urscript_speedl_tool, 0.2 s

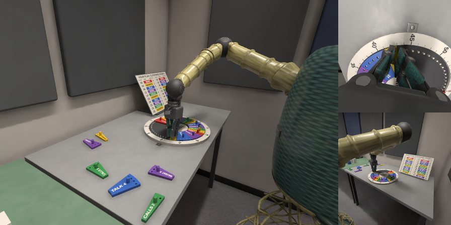R 34 381 766, 0 100 -1, -76 1 65, 11. Camera 417, 2 33 94, 100 -5 0

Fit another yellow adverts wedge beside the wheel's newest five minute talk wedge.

speedl(in_tool([0.000, 0.000, 0.000, 0.00, 0.00, 0.00]), a=5)
rq_move(197)
